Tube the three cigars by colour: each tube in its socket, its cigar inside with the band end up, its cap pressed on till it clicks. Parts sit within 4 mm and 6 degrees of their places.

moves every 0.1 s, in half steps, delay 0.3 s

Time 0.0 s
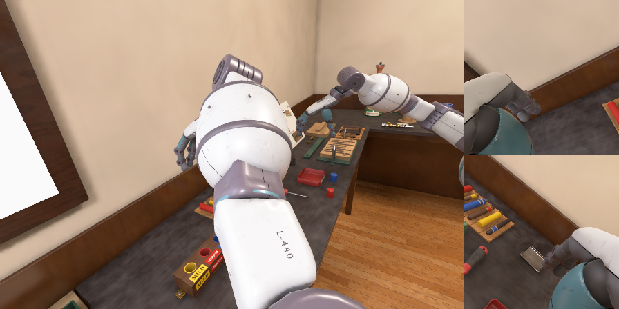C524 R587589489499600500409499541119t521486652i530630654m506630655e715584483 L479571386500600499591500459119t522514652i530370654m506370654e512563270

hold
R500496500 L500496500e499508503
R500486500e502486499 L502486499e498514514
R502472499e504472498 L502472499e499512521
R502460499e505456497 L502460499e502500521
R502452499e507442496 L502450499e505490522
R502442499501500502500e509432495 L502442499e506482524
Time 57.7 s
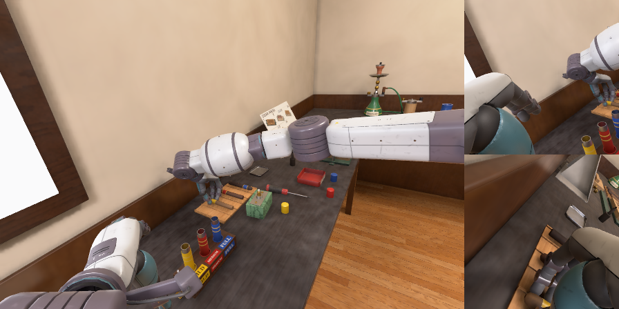C524 R463643454506600496556500583014t521541653i534576655m509576654e554564405 L457587321501589546548540422119t522514652i530370654m506370654e485577165

R501466493498498505500e520474526
R501448484498494510500e539462545
R502434470496488518500
R503436453494482523500
R504436448492478529500
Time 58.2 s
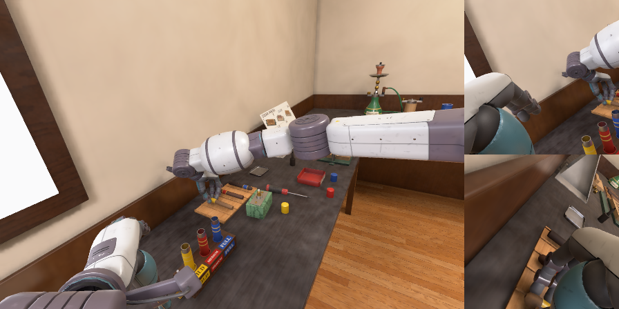C524 R463640454505600496555501583014t521541653i534576655m509576654e556562407 L457587321501589546549540422119t522514652i530370654m506370654e485577165

R504442444492476531500
R503444442492478531500e583484551
R501444441492478531500e574482543
R502446443490476532500
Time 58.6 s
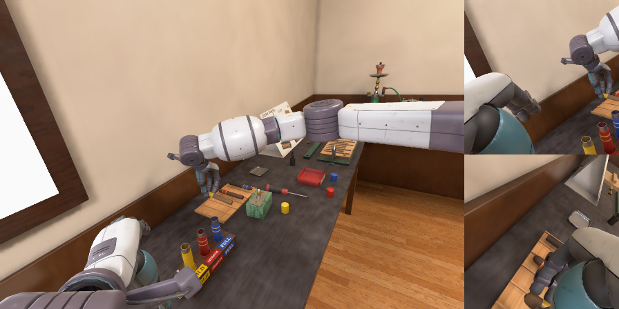C524 R463628447492600495546509588014t521541653i534576655m509576654e571555421 L457586321501589546548540422119t522514652i530370654m506370654e485577165

R502446443490476532500
R503448444492478531500
R502448443493478533500
R500448444493476533500e561502522
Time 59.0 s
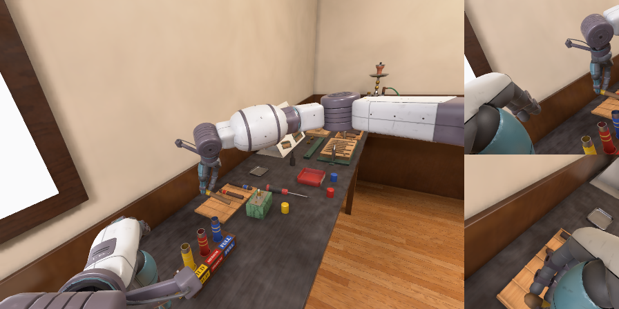C524 R462615433469594486524522594014t521541653i534576655m509576654e587552430 L457587321501589546548540422119t522514652i530370654m506370654e485577165

R500446444492476531500e559504519
R500448444492476531500e553506515
R500450444493476533500e552510513
R499452446493476533500
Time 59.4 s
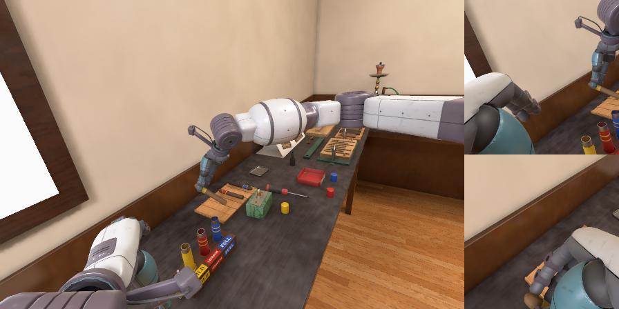C524 R462604420451584475503530595014t521541653i534576655m509576654e600553436 L457587321501589546548540422119t522514652i530370654m506370654e485577165

R499452446493476533500
R498464445492476531500
R499476446492476531500
R497484447493478533500e535532502
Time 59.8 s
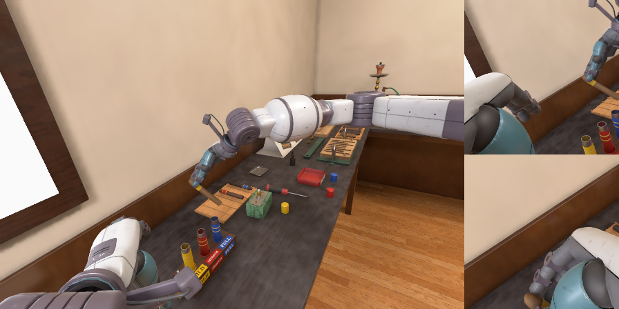C524 R461592408439570462479532593014t521541653i534576655m509576654e610554438 L457587321501589546548540422119t522514652i530370654m506370654e485577165

R497490447493478533500
R496494445493476533500
R496496445493476533500
R496498445493478533500
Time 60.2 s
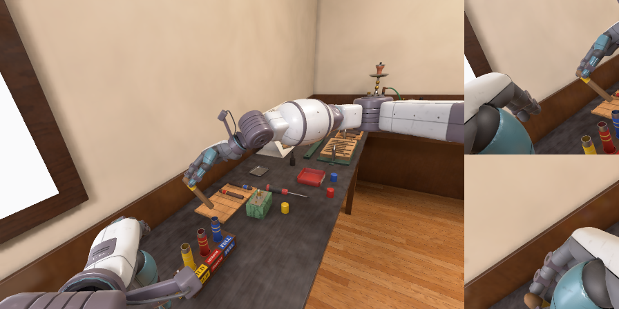C524 R461585396433554449457528586014t521541653i534576655m509576654e617560439 L457587321501589546548540422119t522514652i530370654m506370654e485577165

R495500446492478531500
R495500446492478531500e504552487
R494504449493478533500e501556484
R493508447493478533500
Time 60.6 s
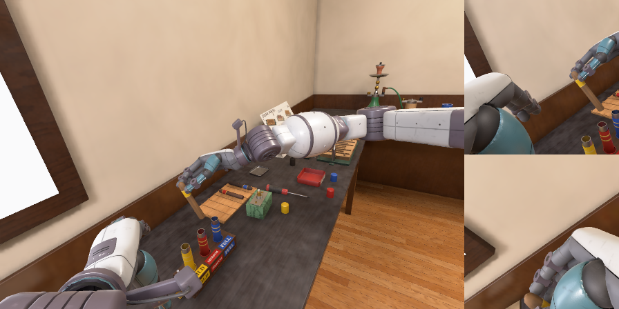C524 R460583383432536435438520576014t521541653i534576655m509576654e621569438 L457587321501589546548540422119t522514652i530370654m506370654e485577165

R494514449492478529500
R496520462494484523500
R496524475496490518500
R498524488496494509500
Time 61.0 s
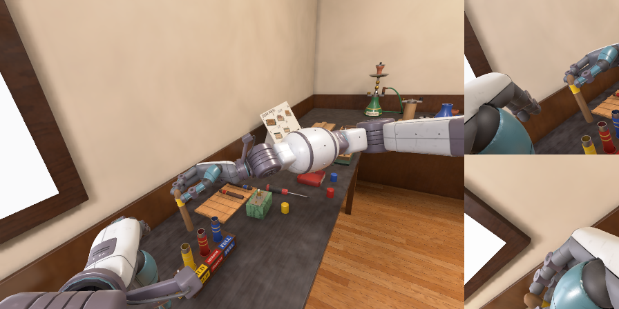C524 R459583372438518424423507564014t521541653i534576655m509576654e621580435 L457587321501589546548540422119t522514652i530370654m506370654e485577165

R500516496
hold
R500504500
hold
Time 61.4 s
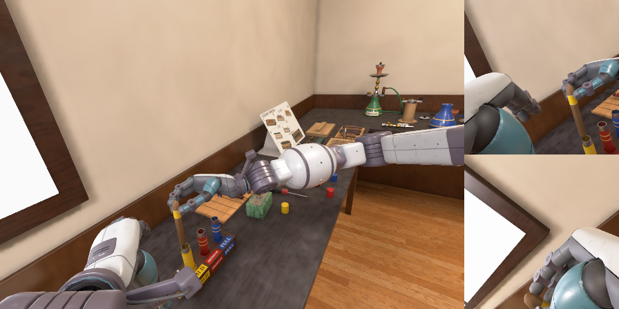C524 R459587365444508418417499556014t521541653i534576655m509576654e620590431 L457587321501589546548540422119t522514652i530370654m506370654e485577165

hold
R501504502502500499500
R503506501
R503508501502500499500
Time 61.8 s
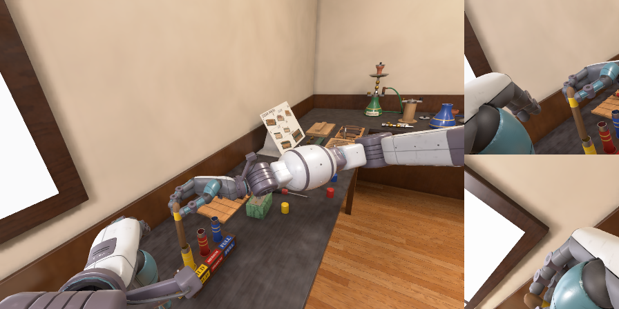C524 R459588365444507418417499556014t521541653i534576655m509576654e620591431 L457587321501589546548540422119t522514652i530370654m506370654e485577165

R503508501
R501508502
R500510500
hold
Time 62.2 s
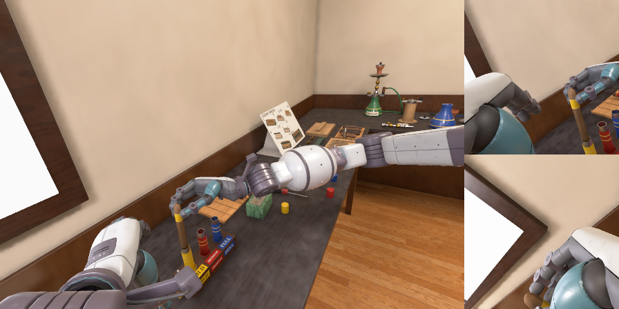C524 R459589365444509418417499556014t521541653i534576655m509576654e620590431 L457587321501589546548540422119t522514652i530370654m506370654e485577165

hold
hold
R497506499501500497500
R496514497504500495500
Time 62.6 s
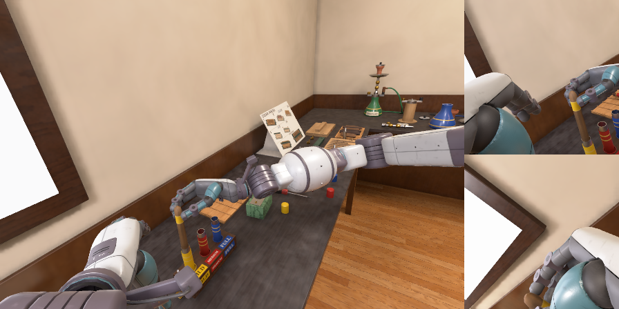C524 R459591366444509418417499556014t521541653i534576655m509576654e620591430 L457587321501589546548540422119t522514652i530370654m506370654e485577165

R496528497504500495500
R496540497503500496500t502506499
R499552498
R500556500
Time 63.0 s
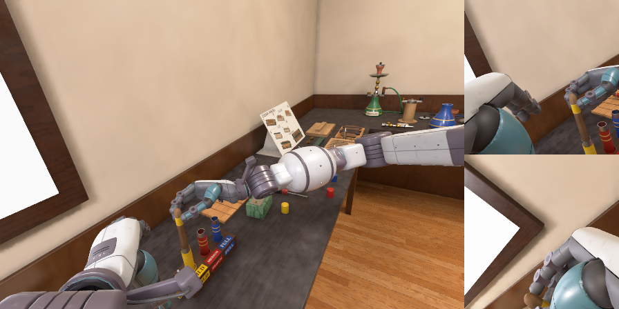C524 R459593365444511418417500556014t521541653i534576655m509576654e620590431 L457587321501589546548540422119t522514652i530370654m506370654e485577165

R500558500
R500552500
R500540500
R499524503t501504499i499497499m500499499
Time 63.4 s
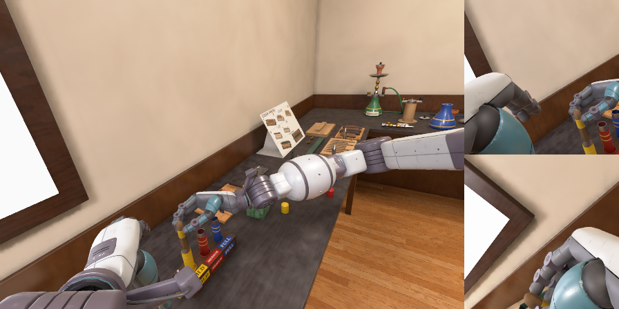C524 R459604365444513418417501556014t521541653i534576655m509576654e620594429 L457587321501589546548540422119t522514652i530370654m506370654e485577165

R500510500t500501500i500499500m500499500
R500504500t500499500i500501500m500501500
hold
R500500500t500499500i500501500m500501500
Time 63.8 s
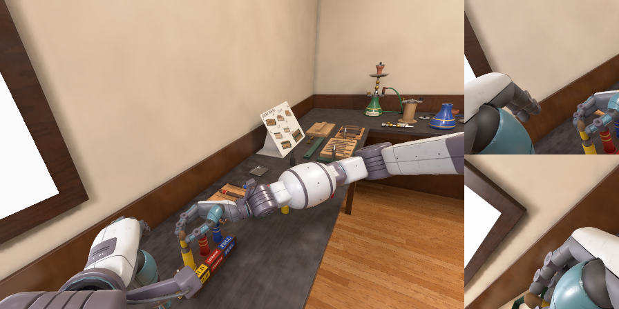C524 R458611365444512418417501556014t521541653i534576655m509576654e620599426 L457587321501589546548540422119t522514652i530370654m506370654e485577165

Rt500499500i500501500m500502500
Rt500497500i500503500m500504500
Rt500494500i500506500m500506500
Ri500505500
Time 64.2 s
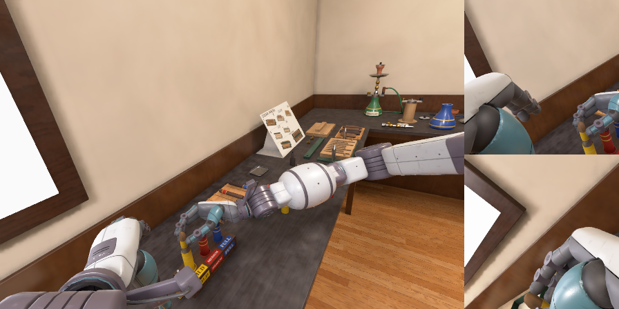C524 R459611365444513418417501556017t521540654i534577655m509577654e620599426 L457587321501589546548540422119t522514652i530370654m506370654e485577165

Rm500502501
Ri499500500
hold
hold
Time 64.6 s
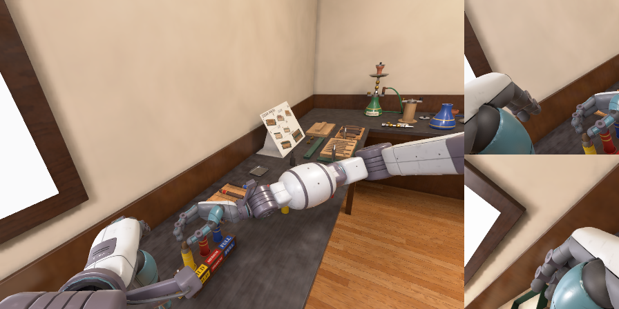C524 R459611365444513418417501556028t521534654i534582655m509582654e620600426 L457587321501589546548540422119t522514652i530370654m506370654e485577165

hold
hold
hold
hold
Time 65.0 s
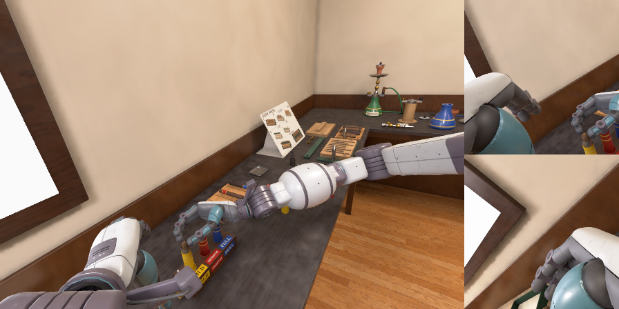C524 R459611365444513418417501556028t521534654i533582655m509582655e620599426 L457587321501589546548540422119t522514652i530370654m506370654e485577165

R501490502
R504480507
R507464514501502497500
R512454523502504495500t501501500i500499500m500499500
R513456538504510487500e517442529
R513468547505516479500e518434531
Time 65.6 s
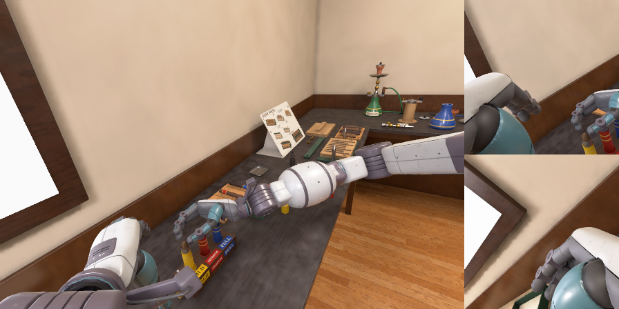C524 R459609366444512418417501556028t521534654i533582655m509582655e621598427 L457587321501589546548540422119t522514652i530370654m506370654e485577165

R513482556505520475500e517434529
R513492559506520472500e514436527
R513498559507520469500
R511500560507522469500
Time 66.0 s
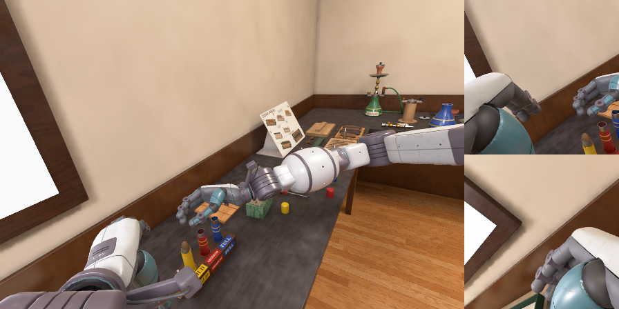C524 R461601373440519423422507562026t521535654i533581655m509581655e624588432 L457586321501589546548540422119t522514652i530370654m506370654e485577165

R512504557507522469500
R513506559507522469500
R511506560507522469500e492450511
R511506560507520469500
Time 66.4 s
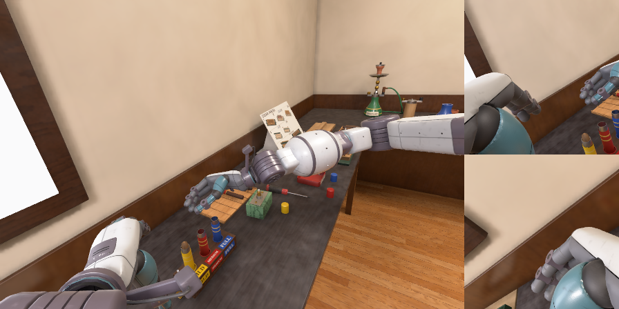C524 R464601386434535433435519574026t522535654i533581655m509581655e627576437 L457587321501589546548540422119t522514652i530370654m506370654e485577165

R508506559509520470500
R508510559508522469500
R508508559507522469500
R508510559507522469500e471468501
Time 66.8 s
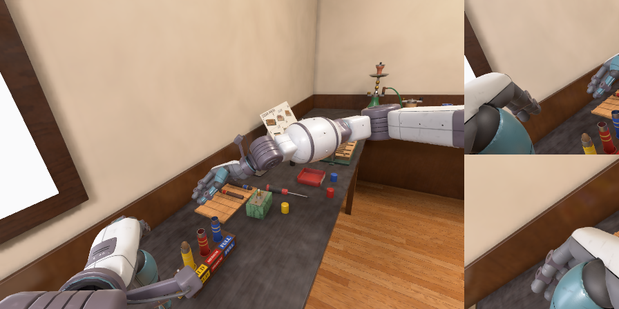C524 R466603399434551446453528584026t522535654i533581655m509581655e626566439 L457586321501589546548540422119t522514652i530370654m506370654e485577165

R508512559507522469500e466468500
R506510560507522469500e461470498
R506512560507522469500e460476496
R506514560509522470500e454476495
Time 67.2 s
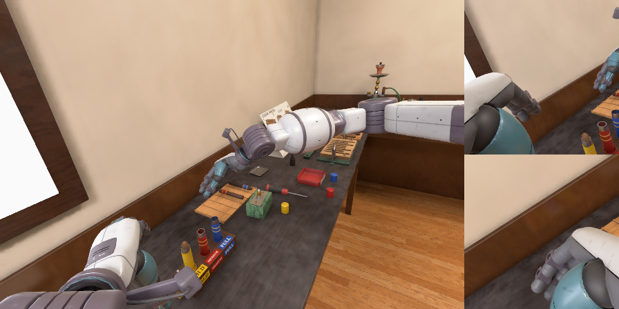C524 R468605411438565457471532590026t522535654i533581655m509581655e621561440 L457587321501589546548540422119t522514652i530370654m506370654e485577165

R505514558509522470500
R505514561507522469500
R505516561507522469500
R505518561507522469500
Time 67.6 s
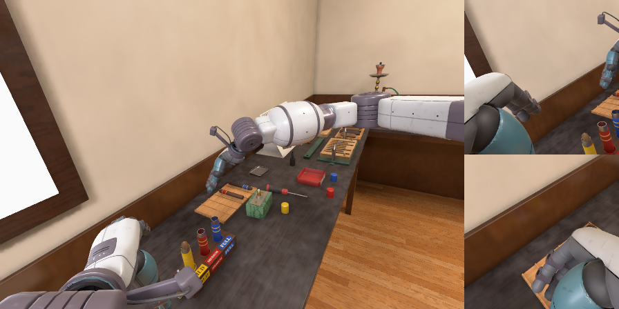C524 R471609426449581471496532595026t522535654i533581655m509581655e613555439 L457587321501589546548540422119t522514652i530370654m506370654e485577165

R505520561507522469500e439482482
R505520561507522469500
R504522559509522470500
R505524561509522470500
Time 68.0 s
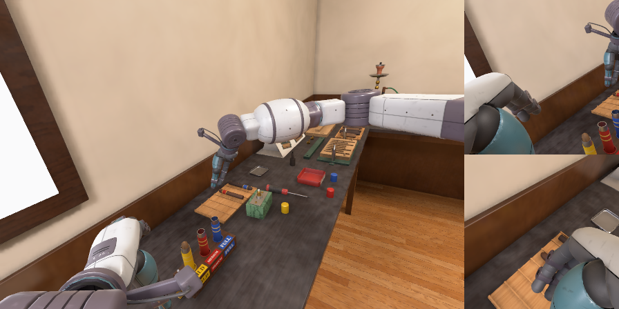C524 R473613439464591481517526595026t522535654i533581655m509581655e603552437 L457587321501589546548540422119t522514652i530370654m506370654e485577165

R503526562508522471500
R503530562508522471500
R504538559508520471500
R503542553507518474500
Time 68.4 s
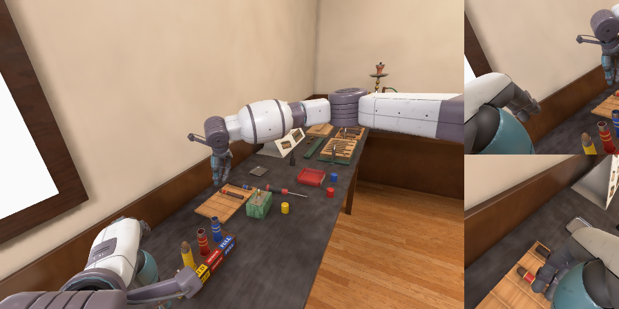C524 R475617452482598490537516591026t522535654i533581655m509581655e590550432 L457587321501589546548540422119t522514652i530370654m506370654e485577165

R502548539506512481500e439518462
R501550524505508488500
R501540511
R499526503
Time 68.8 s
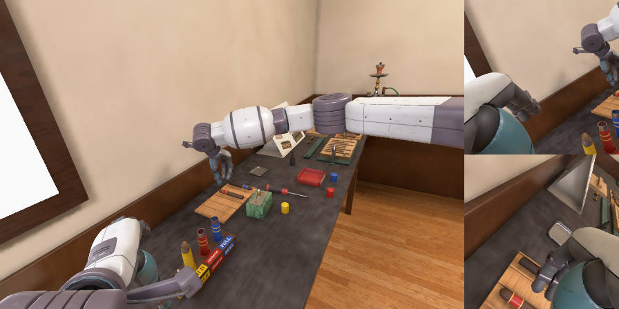C524 R477623463499600494551506586026t522535654i533581655m509581655e575553424 L457587321501589546548540422119t522514652i530370654m506370654e485577165

R499510503
hold
hold
hold
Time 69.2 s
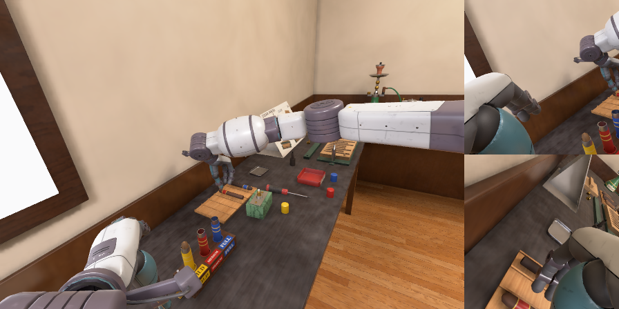C524 R478632468506600496556500583026t522535654i533581655m509581655e569556420 L457587321501589546548540422119t522514652i530370654m506370654e485577165

R496510505
R492520511
R487530514
R483532515
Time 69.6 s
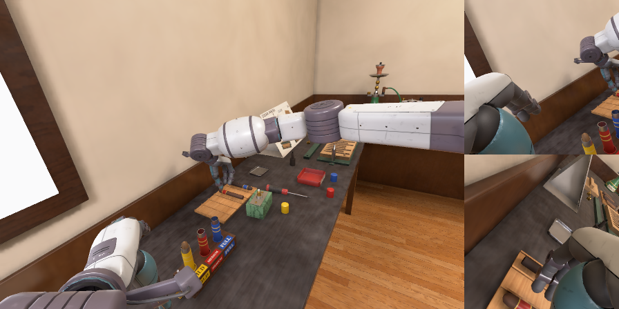C524 R477633468506600496556500583026t522535654i533581655m509581655e569557420 L457587321501589546548540422119t522514652i530370654m506370654e485577165

R489532513
R497526506
R504520507
R505512509500500500500
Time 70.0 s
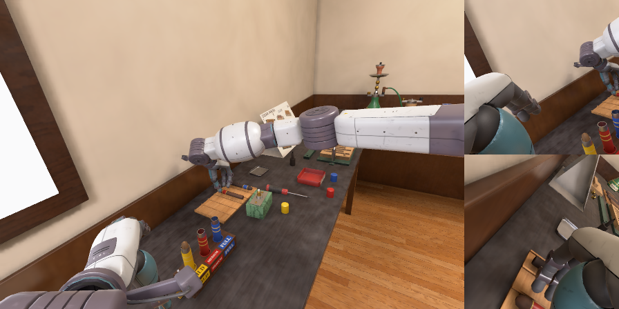C524 R475639471506600496556500583026t522535654i533581655m509581655e565560416 L457587321501589546548540422119t522514652i530370654m506370654e485577165

R503508505
R501506502
R500504500
hold
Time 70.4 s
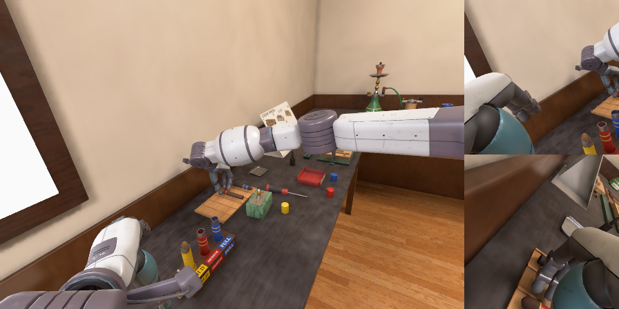C524 R475643473506600496556500583026t522535654i533581655m509581655e563563414 L457587321501589546548540422119t522514652i530370654m506370654e485577165

Rt500503500i500497500m500497500
Rt500506500i500494500m500494500
Ri500494500
Rt500506500i500493500m500494500
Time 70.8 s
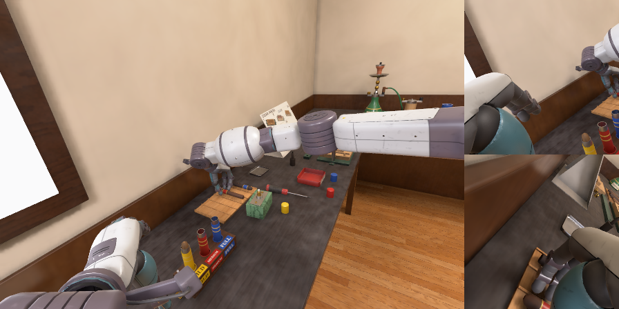C524 R475643473506600496556500583026t522535654i533581655m509581655e563563414 L457587321501589546548540422119t522514652i530370654m506370654e485577165

Rt500501500i500496500m500494500
Rt500503499i500497499m500498499
Rt500507498i500497498m500498498
Rt500509498
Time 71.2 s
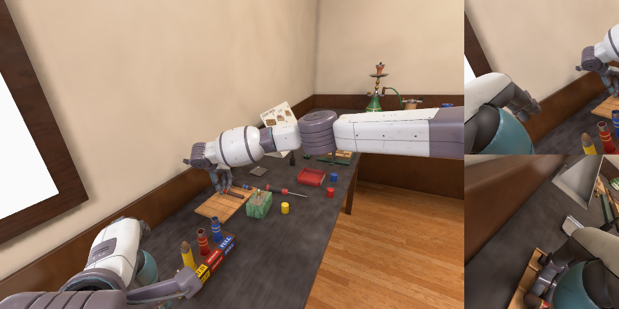C524 R475643473506600496556500583016t522540654i533576655m509576655e563563414 L457587321501589546548540422119t522514652i530370654m506370654e485577165

Ri499496499m500497499
hold
Rt501507498m499496499
hold
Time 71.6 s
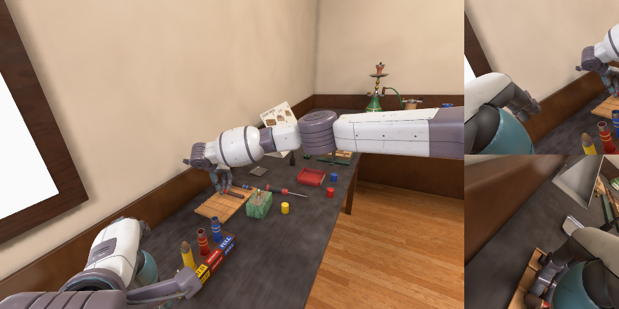C524 R475643473506600496556500583014t521540654i534575655m509575655e563563414 L457587321501589546548540422119t522514652i530370654m506370654e485577165

hold
R500494500
R499486498
R500466491500498504500e521474523
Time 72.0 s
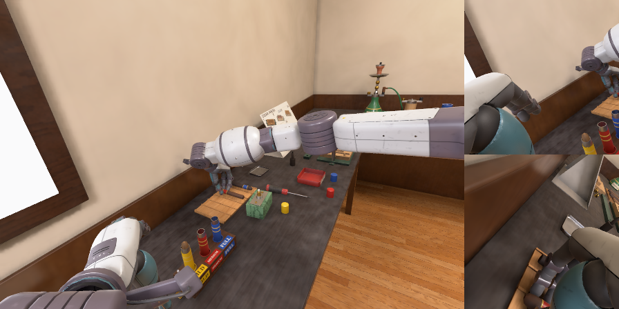C524 R475643473506600496556500583014t521540654i533575655m509575655e563563414 L457587321501589546548540422119t522514652i530370654m506370654e485577165

R500448482498494510500e544462540
R504432469496488518500e569456559
R505430453494482523500
R503432444492478529500
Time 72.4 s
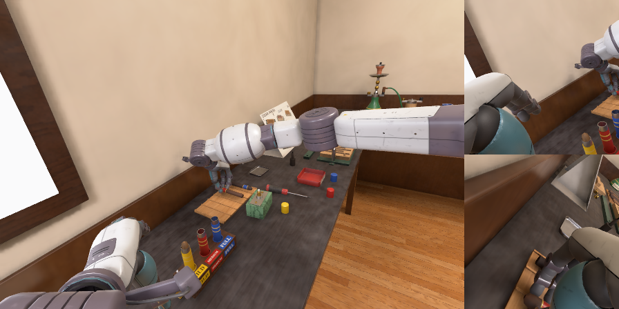C524 R475639471504600496555501584014t522540654i533575655m509574655e565561416 L457587321501589546548540422119t522514652i530370654m506370654e485577165

R500438439492476531500
R500440439492478531500
R502444438492478531500e582486536
R502452438490476532500e579490531
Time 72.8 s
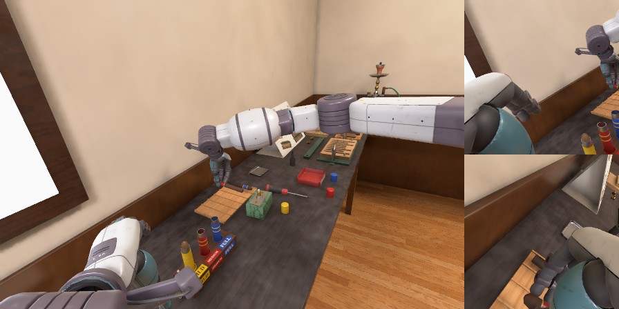C524 R474624461487599493542512590014t522540654i533575655m509574655e582553428 L457587321501589546548540422119t522514652i530370654m506370654e485577165

R500458439490476532500
R500460439491478534500
R500464439493478533500
R501466441492476531500
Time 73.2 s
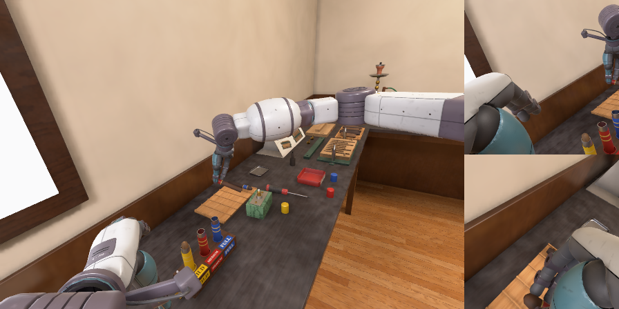C524 R474614450469594486525522594014t522540654i533574655m509574655e599550436 L457587321501589546548540422119t522514652i530370654m506370654e485577165

R498464440492476531500
R498464440493476533500e559510510
R498464440493476533500e556512507
R497464443491476534500e553512506
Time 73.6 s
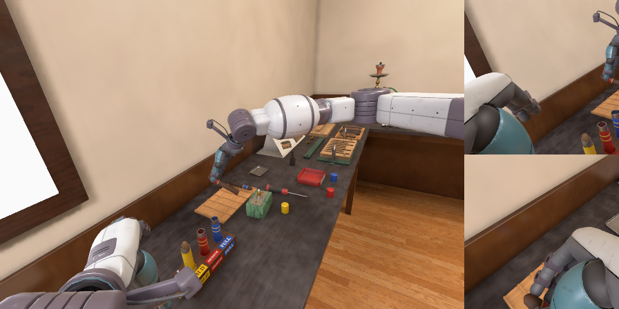C524 R473605435450583474500530595014t522540654i533574655m509574655e613552439 L457587321501589546548540422119t522514652i530370654m506370654e485577165

R497466443491476534500
R497468443493476533500
R497466443493476533500
R496466441492476531500
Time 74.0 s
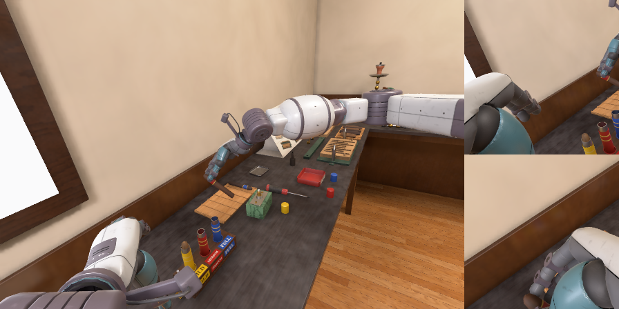C524 R472597422438568461477532592014t522540654i533574655m509574655e624555441 L457587321501589546548540422119t522514652i530370654m506370654e485577165

R496466441492478531500
R495470442493478533500
R495478442493476533500e516524496
R495484444493476533500e511528494
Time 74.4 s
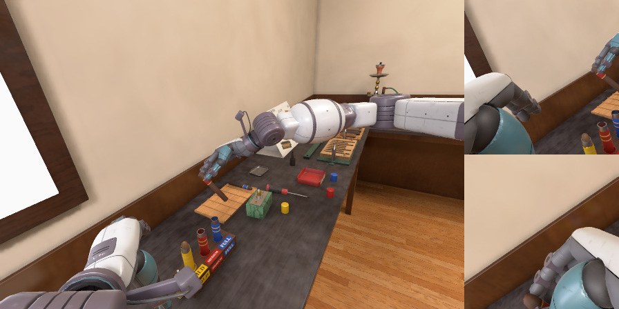C524 R471589409433551447455528585014t522540654i533574655m509574655e632559441 L457587321501589546548540422119t522514652i530370654m506370654e485577165

R495492444493478533500e505536493
R493500443492478531500
R493502443492476531500
R491506444492478531500
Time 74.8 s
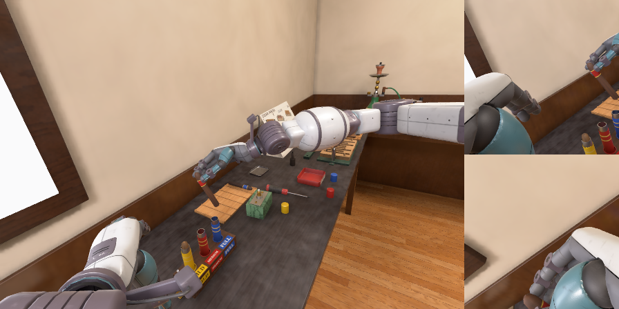C524 R470583398433536435438520576014t522540654i533575655m509574655e635564440 L457586321501589546548540422119t522514652i530370654m506370654e485577165

R493514447493480531500
R495522460494484523500
R497526472495488516500
R497522486
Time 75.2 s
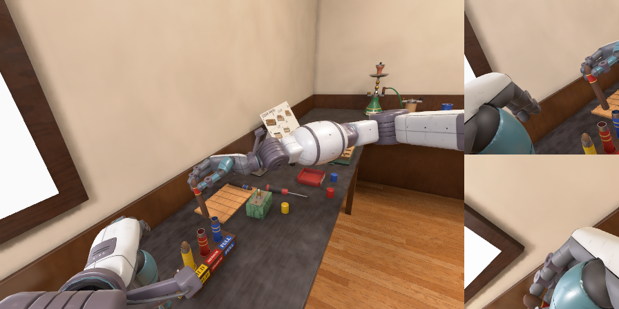C524 R469583385438518423423508563014t522540654i533575655m509574655e633573438 L457587321501589546548540422119t522514652i530370654m506370654e485577165

R500516496497498504500
R500506500
R500504500
hold
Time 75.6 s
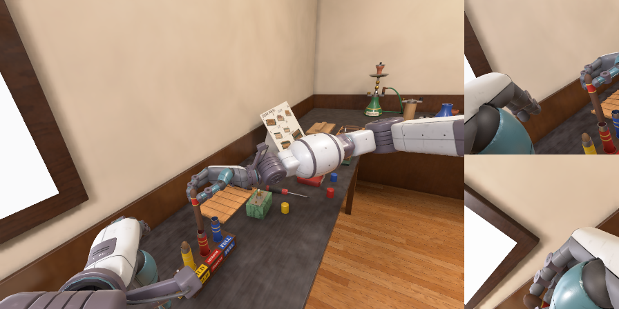C524 R468587378444508418417499556014t522540654i533575655m509574655e631579436 L457587321501589546548540422119t522514652i530370654m506370654e485577165

hold
R498504501
R496508502
R496510502
R498510501
